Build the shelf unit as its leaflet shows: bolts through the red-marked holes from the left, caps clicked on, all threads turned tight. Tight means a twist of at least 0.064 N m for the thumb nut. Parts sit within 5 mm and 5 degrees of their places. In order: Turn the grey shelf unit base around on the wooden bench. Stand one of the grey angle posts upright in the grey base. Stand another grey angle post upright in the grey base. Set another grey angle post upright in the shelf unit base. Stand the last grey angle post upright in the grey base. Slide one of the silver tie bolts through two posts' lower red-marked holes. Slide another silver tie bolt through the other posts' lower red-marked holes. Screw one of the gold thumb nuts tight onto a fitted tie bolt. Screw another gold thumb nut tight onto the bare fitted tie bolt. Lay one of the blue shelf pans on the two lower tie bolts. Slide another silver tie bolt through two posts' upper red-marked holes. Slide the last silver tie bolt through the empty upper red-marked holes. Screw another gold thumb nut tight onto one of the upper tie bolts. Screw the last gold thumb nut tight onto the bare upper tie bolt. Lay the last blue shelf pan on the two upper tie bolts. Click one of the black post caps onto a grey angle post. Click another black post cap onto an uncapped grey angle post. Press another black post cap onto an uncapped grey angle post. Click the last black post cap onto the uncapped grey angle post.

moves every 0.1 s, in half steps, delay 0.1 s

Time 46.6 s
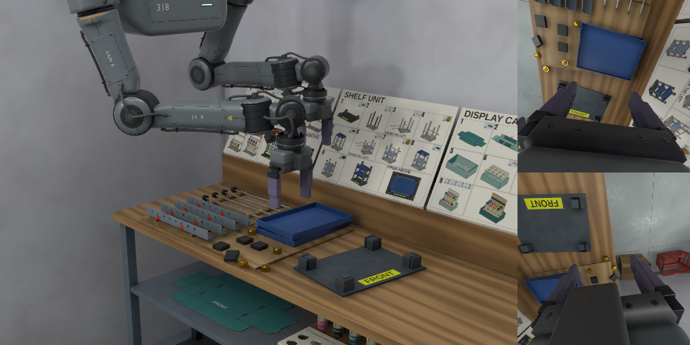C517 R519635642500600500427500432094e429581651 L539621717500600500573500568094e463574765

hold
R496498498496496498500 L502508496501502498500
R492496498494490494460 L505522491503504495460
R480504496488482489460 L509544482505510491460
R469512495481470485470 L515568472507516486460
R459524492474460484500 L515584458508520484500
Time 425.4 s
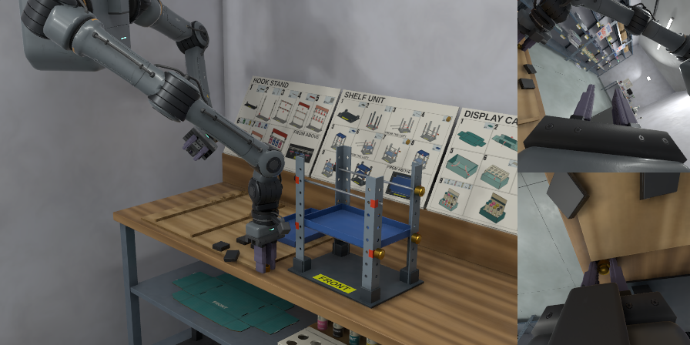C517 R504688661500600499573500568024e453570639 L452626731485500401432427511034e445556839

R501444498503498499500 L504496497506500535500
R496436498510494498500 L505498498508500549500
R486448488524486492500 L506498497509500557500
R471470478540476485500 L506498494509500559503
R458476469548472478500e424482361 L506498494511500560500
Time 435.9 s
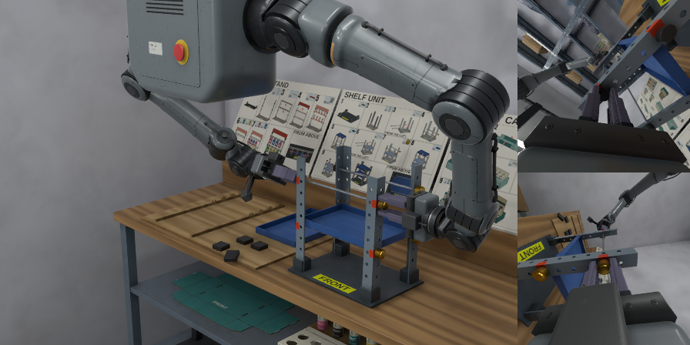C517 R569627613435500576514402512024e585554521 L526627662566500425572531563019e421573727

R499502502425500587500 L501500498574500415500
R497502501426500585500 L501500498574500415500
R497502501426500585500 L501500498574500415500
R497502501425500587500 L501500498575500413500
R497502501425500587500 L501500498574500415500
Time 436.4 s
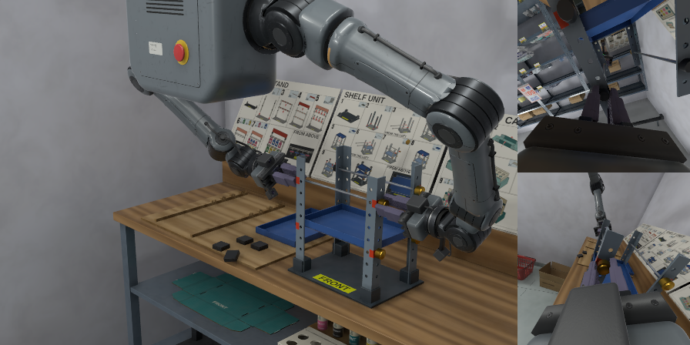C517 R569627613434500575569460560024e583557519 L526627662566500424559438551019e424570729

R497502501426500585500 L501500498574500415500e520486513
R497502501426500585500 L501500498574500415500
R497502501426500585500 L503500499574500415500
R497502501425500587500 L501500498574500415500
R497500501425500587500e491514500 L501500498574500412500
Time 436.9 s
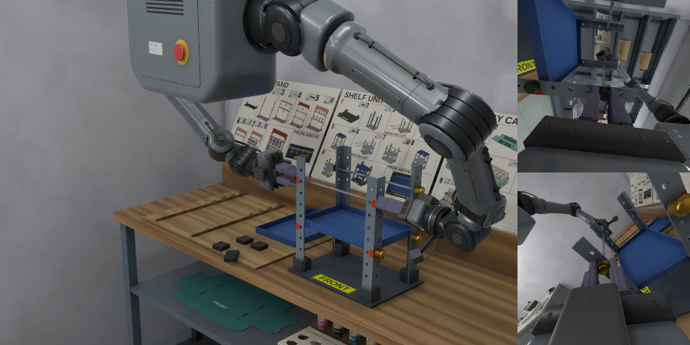C517 R568627613434500575559563551024e580561519 L526627662565500424486402487019e429567732

R497500501426500585500 L501500498574500412500
R499500502426500585500 L501500498573500414500e525490509
R499500502425500587500 L501500498573500414500
R499500502425500587500 L501500498574500415500
R499500502427500586500 L501500498574500415500
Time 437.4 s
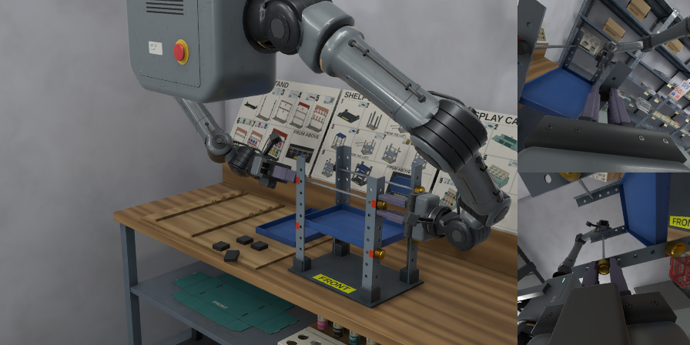C517 R568627613434500575484598486024e576565519 L526627662566500425428472437019e434564735

R499500502431500579500 L501500498569500421500
R499500502459500548500 L503500499542500450500
R499500502486502518500
hold
L501500498500500500500
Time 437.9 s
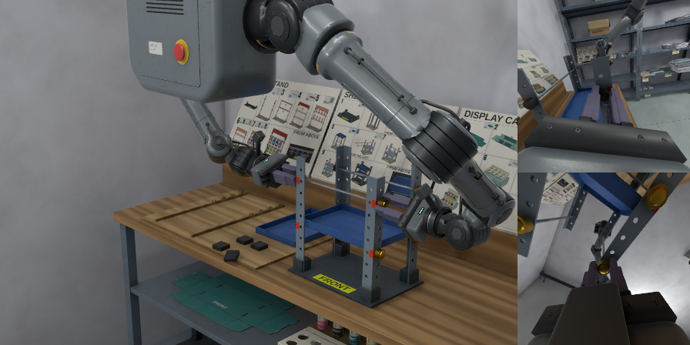C517 R568627613435500576444567452024e574570520 L526627662565500424428533438019e438562736

hold
hold
hold
hold
R499500502501500498510
R499500502501500498507
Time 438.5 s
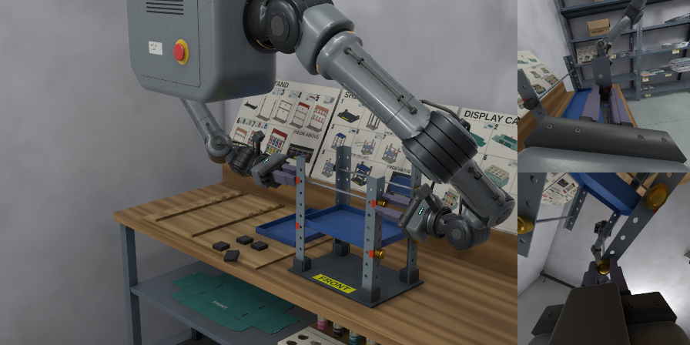C517 R568627613435500576444567452024e573570520 L526627662565500424429533438019e438562736

hold
hold
hold
hold
R501500498517500480500 L500500500483500520500e502500501
R502500496547500446500e514478494 L500500500452500556500
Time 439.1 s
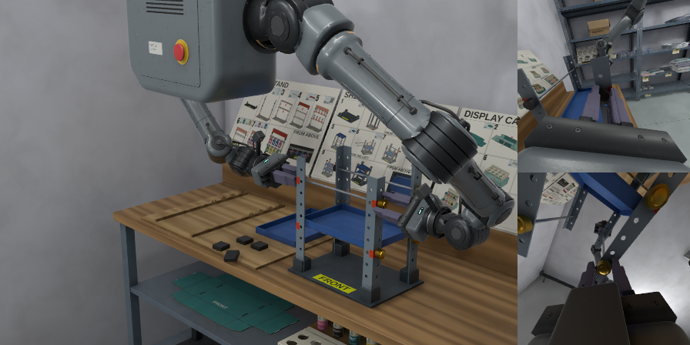C517 R568627614435500576446570453031e574570520 L526627662565500424428530438019e438562736

R504500497568500423500 L501500498434500578500
R504502497574500415500 L498500499427500583500
R500502500574500415500 L498500499426500585500
R498500499573500414500 L500500500425500587500
R500500500573502414500 L500500500426500585500
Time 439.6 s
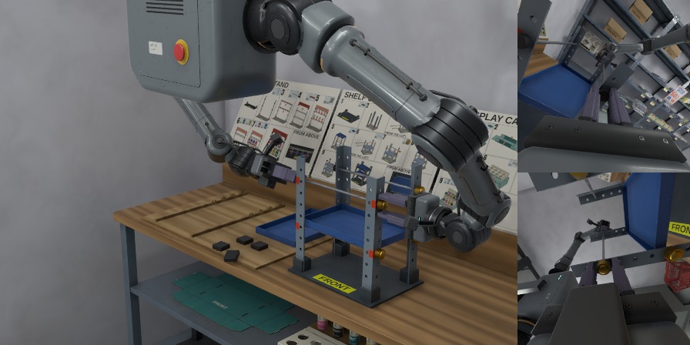C517 R569627613434500575506600506031e577564519 L526627662566500425437446445019e433565734

R503500499574502415500 L500500500426502585500e488508493
R500500500574500415500 L500500500426502585500
R502500501573500414500 L500500500426500585500
R500502500573500414500 L499500497426500585500
R500502500574500415500 L500500500426500585500
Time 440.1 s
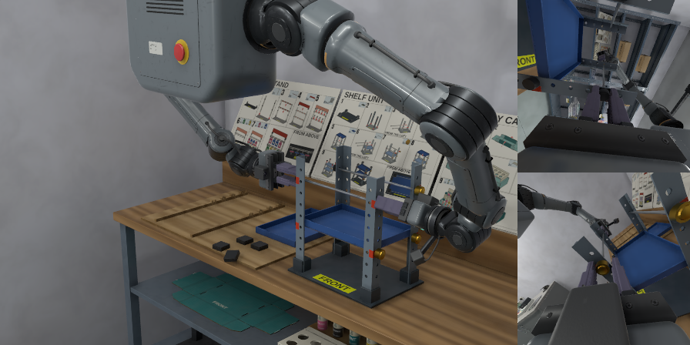C517 R569627613435500576570538560031e580560519 L526627662565500424508400506019e428567732

R500500500574500415500 L500500500426500585500e489510492
R501500498574500415500 L500500500426500585500
R501500498574500415500 L500500500426500585500
R500500500573502414500 L500500500426500585500
R499500502573502414500 L500500500426500585500
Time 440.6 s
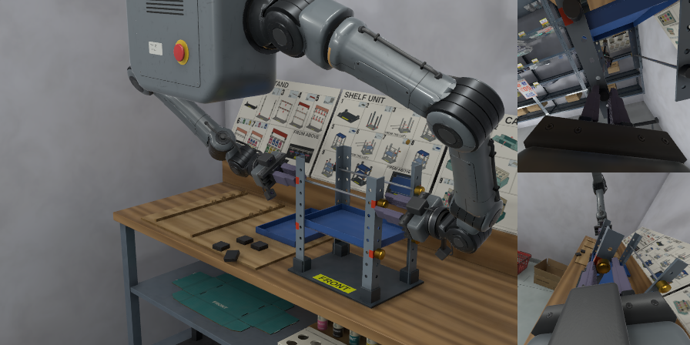C517 R569627613434500575558436550031e583556520 L526627662566500425570463561019e424570729

R500498500574500415500 L500500500426500585500e491510491
R502498501574500415500 L500500500426500585500
R500500500574500415500 L500500500426500585500
R498500499557500435488 L501500498443500565500
R500500500525500470500 L500500500472500531500
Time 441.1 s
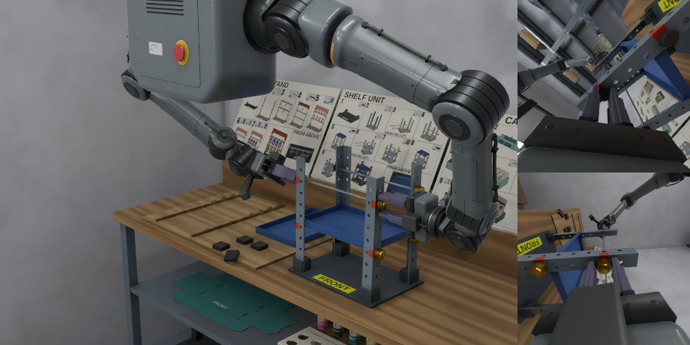C517 R569627613435500576483402486031e585554521 L526627662566501425557565550019e420573726

R500500500506500494500
L500500500
hold
hold
R500500500483500520494 L500500500516502479500
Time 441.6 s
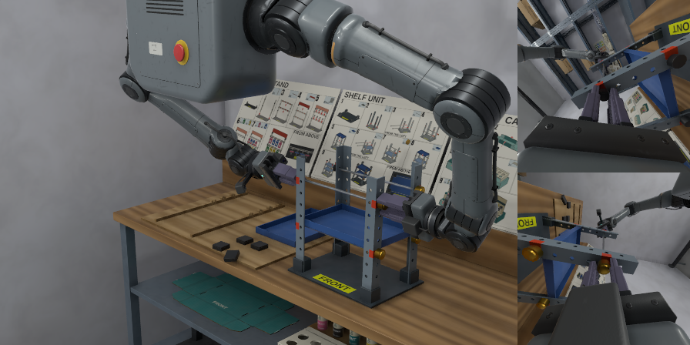C517 R569627613435500576471408475024e586554521 L526627662566501425547578542019e419574725

R500500500453500554500 L500500500547502446500
R500502500432500577500e496504498 L500500500566500422500e515486515
R500502500426500585500 L500500500573500414500
R500502500426500585500 L500500500574500415500
R500502500426500585500 L498500499574500415500
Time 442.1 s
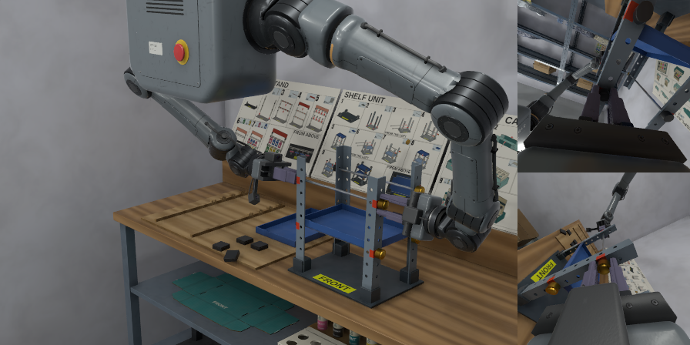C517 R569627613435500576530408526024e585555521 L526627662565500424575509565019e422572728

R500502500426500585500 L500500500574500415500
R500502500426500585500 L500500500574500415500
R498502499426500585500 L500500500574500415500e519488512
R498502499426500585500 L500500500574500415500
R500502500425502587500 L500500500575500413500
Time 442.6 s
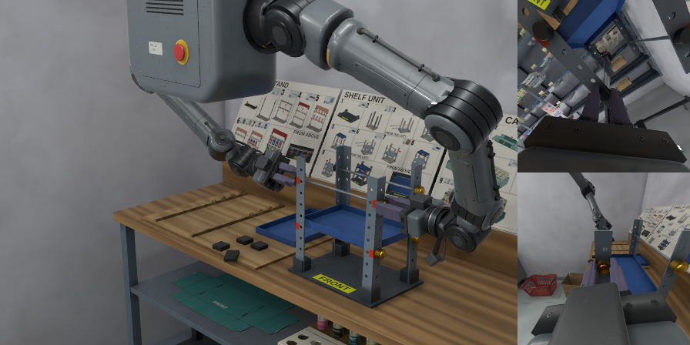C517 R568627613434500575575492566025e582558519 L526627662565500424541416536019e426569730

R500500500425500587500 L501500498575500413500
R500500500426500585500 L501500498573500414500e519488510
R500500500426500585500 L500500500573500414500
R498502499426500585500 L501500498574500415500
R499500497425500587500e491514500 L499500497574500415500
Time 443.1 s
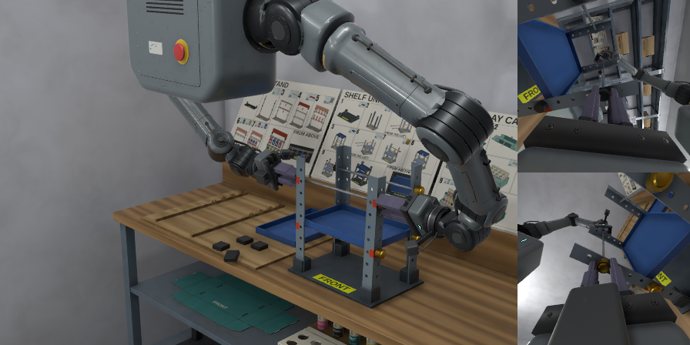C517 R568627613434500575540585535025e579562519 L526627663566500425463413467019e431566733

R500500500425500587500 L499500497574500415500
R502500501426500585500 L499500497574502415500e528490508
R500504500426500585500 L501502498574502415500
R500504500425500587500 L501502498575502413500
R498504499441500568500 L499502497558502433500
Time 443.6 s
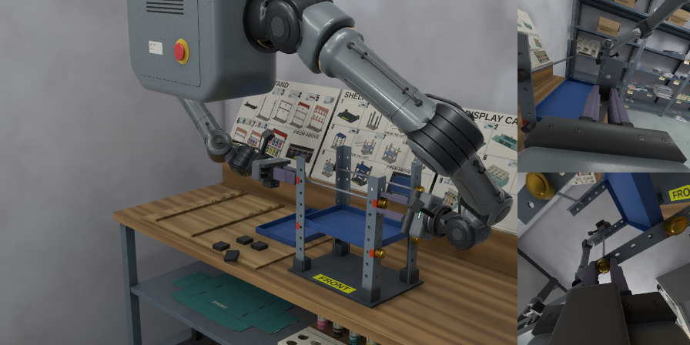C517 R568626613435499576455580461025e574568519 L526627662566500425425515435019e437563736

R500502500472500531500 L501500498526500468500
hold
hold
L498500499500500500500
hold
hold
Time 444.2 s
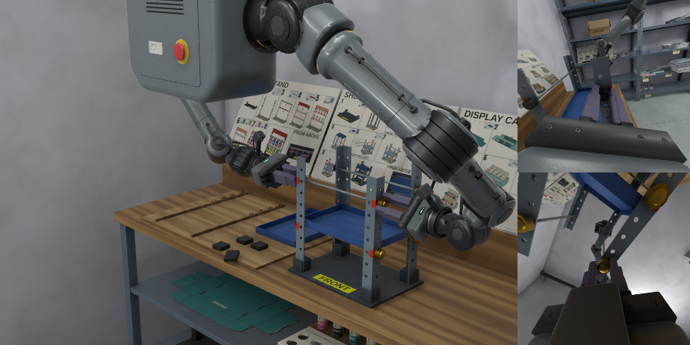C517 R568626613435499576444568452024e574570520 L526627662566500425429532438019e438562736

R499502502501500498510 L500500500
R499502502501500498507
hold
hold
R500500500503500495500 L500500500497500505500
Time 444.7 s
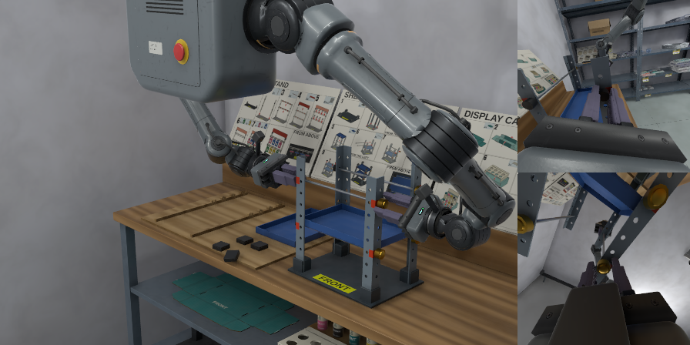C517 R568627613435500576444568452031e574570520 L526627662566500425429532438019e438562736

R500500500529500466500 L500500500472500532500
R500500500558500433500 L500500500442500567500
R500500500571500417500 L500500500429500583500e484508496
R500502500574500415500e518474496 L500500500426502585500
R500500500574500415500 L500500500426502585500
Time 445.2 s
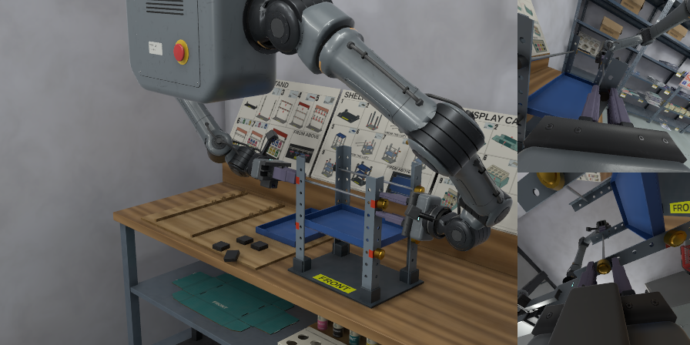C517 R568627613434500575496600497031e577565519 L526627662565500424432456441019e434564735

R500500500574500415500 L500500500426500585500
R500502500574500415500 L500500500426500585500
R500500500574502415500 L500500500427500586500
R500500500573502414500 L500500500426500585500
R500502500573500414500 L498500499426500585500e488508493
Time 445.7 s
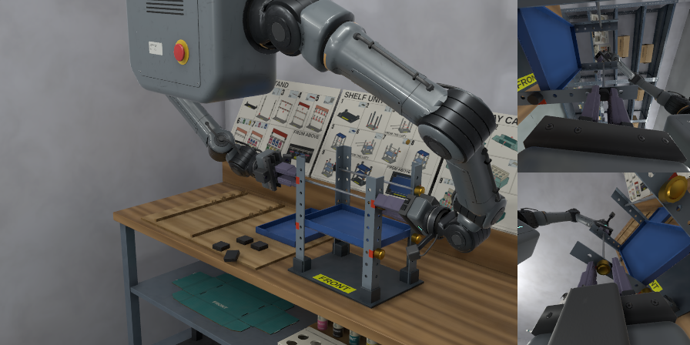C517 R568627613435500576565550557031e580560519 L526627662566500424498400498019e428567732

R503502499574500415500 L500500500426500585500
R502500501574500415500 L502500501426500585500
R500500500573500414500 L500500500426500585500
R500500500574500415500 L500500500426500585500
R500500500574500415500 L500500500426502585500
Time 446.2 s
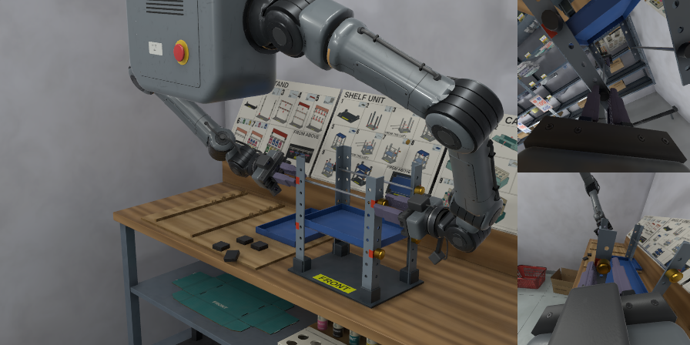C517 R568627614434500575563446555031e583557520 L526627662566500425566451557019e424570729

R500500500574502415500 L500500500426502585500e491508491
R502498501574502415500 L500500500426500585500
R500498500573500417500 L500500500426500585500
R500500500572500416500 L500500500426500585500
R500500500570500419488 L500500500430500581500e491510491
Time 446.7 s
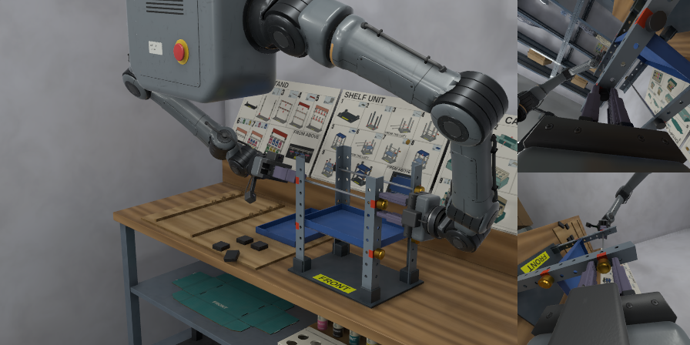C517 R569627614435500576502400501031e585555521 L526627662565500424567545558019e421572727

R500500500546500447500 L498500499454500553500
R500500500517500482500
L500500500
hold
hold
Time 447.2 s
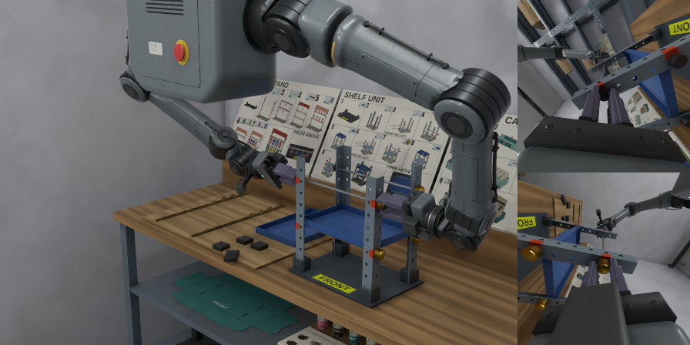C517 R569626614435500576471408474024e586554522 L526627662565500424547578541019e420574725

R500502500495500504494 L500500500502500496500
R500502500472500532500 L500500500527500467500
R500502500442500567500 L500500500558500433500
R500502500427500583500 L500500500571500417500
R499502502426500585500 L500500500574500415500e515486515
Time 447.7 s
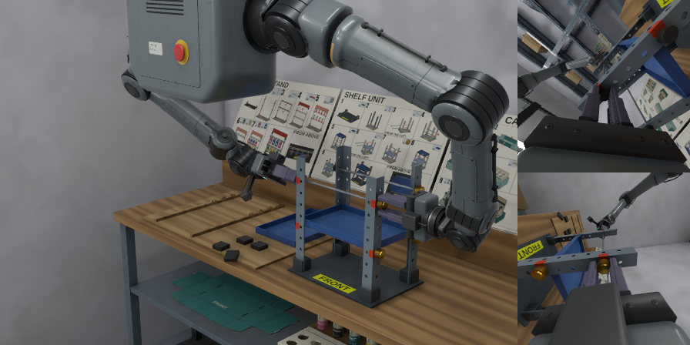C517 R569627614435500576512401511024e584555521 L526627662566500424571533562019e421573727

R498502499426500585500 L500500500574500415500
R497502501426500585500 L500500500574500415500
R500502500426500585500e495504497 L500500500574500415500
R500500500426500585500 L500500500574500415500
R500500500426500585500 L500500500574500415500
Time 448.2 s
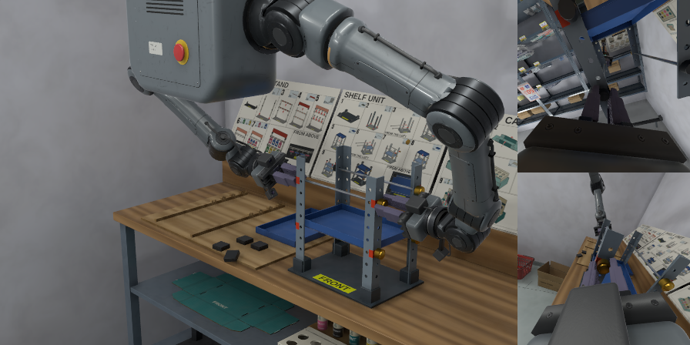C517 R568627614435500576569459560024e583557520 L526627662565500424560440552019e424570729

R500500500426500585500 L500500500574500415500e519488512
R499500502426500585500 L500500500575500413500
R500500500426500585500 L500500500575500413500
R500500500427500586500 L498500499574500415500
R500500500427500586500 L500500500573500414500e522488509
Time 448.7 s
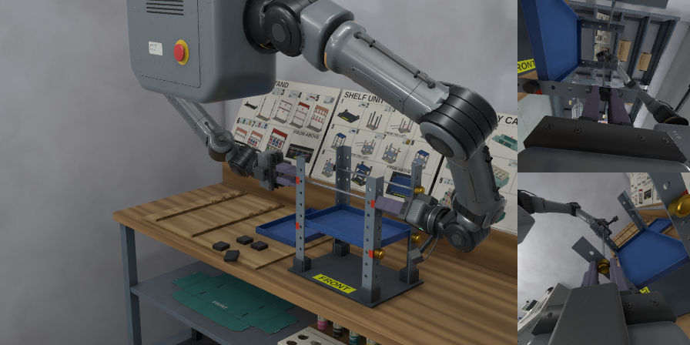C517 R568627613434500575559562551024e580560519 L526627662566500425487402488019e429567732

R500500500426500585500 L500500500573500414500
R500500500426500585500 L500500500574502415500
R500500500426500585500 L498500499574500415500
R499500502426500585500 L500500500574500415500
R500500500426500585500 L500500500574502415500e528490508
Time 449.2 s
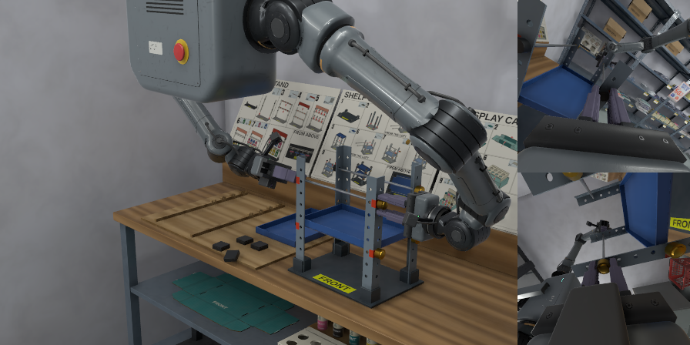C517 R568626614434500575478596481024e576567519 L526627662566500425426480435019e435564735

R500502500430500581500e489518503 L500500500571502417500
R500502500456500554500 L500500500546500447500
L500500500517500482500
R499502502496500503500
hold
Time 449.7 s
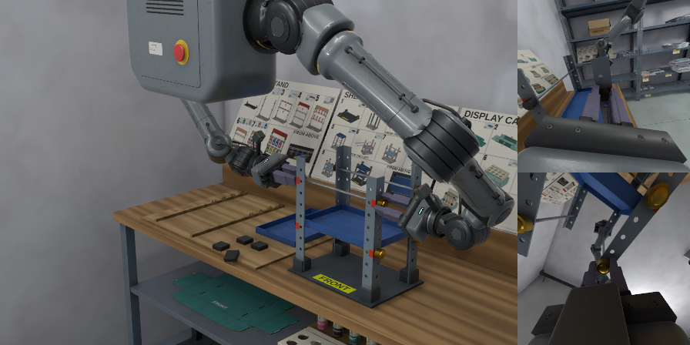C517 R568626614434500575444567452024e574569520 L526627662566500425429533438019e438562736

R500502500
hold
R500502500501502498510
R500502500501502498507
hold
L500500500500500500500
